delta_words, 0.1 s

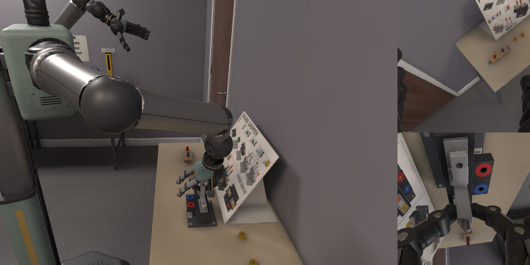R 31 524 722, -14 90 41, -99 -9 -14, 8, tips 0 -14 143, 23 77 145, 0 12 145, -23 78 145. L -297 129 1351, 80 56 -20, -47 38 -80, 126, tips 0 76 145, 23 -74 147, 0 -74 147, -23 -74 147. Camera 657, 1 41 91, 100 -3 0

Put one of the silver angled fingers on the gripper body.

R right 1 down 6 close 8t500533479i500500500m500453462r500500500 L away 1 tipaway 0
